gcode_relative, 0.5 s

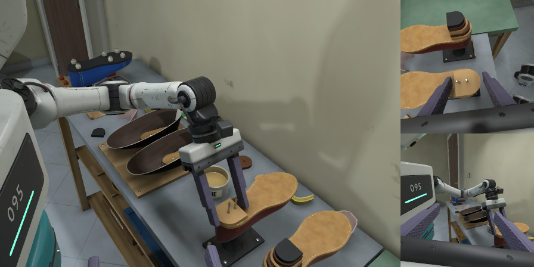R 315 -71 1153, -12 99 -7, 99 11 -13, 128. L 465 164 951, 26 -43 -87, -86 -51 0, 72. Camera 327 -296 1522, 12 78 -61, 99 -12 4

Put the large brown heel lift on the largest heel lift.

T2 G91 G1 X8.9 Y32.7 Z59.1 A-0.9 B-0.3 C5.4 S71.8
